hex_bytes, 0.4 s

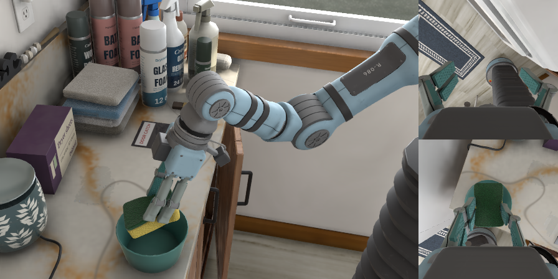R -62 583 565, -37 93 -9, -21 1 98, 50. L 248 534 94, 0 100 0, -56 0 83, 120. Camera 717, 3 61 79, 100 -6 0

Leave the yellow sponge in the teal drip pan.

7687F59557E77F27F597F800800800800800800000
